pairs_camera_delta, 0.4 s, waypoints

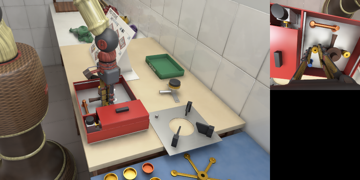R -110 53 903, -5 81 59, -55 -51 66, 24. Base. Camera 632, 5 -81 -58

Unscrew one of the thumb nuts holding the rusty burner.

position x=-1 y=+0 z=+0 rotation rx=+2.9 ry=-45.9 rz=-32.8 grip=-4 | base forward=+0 left=+0 turn_left=+0.0
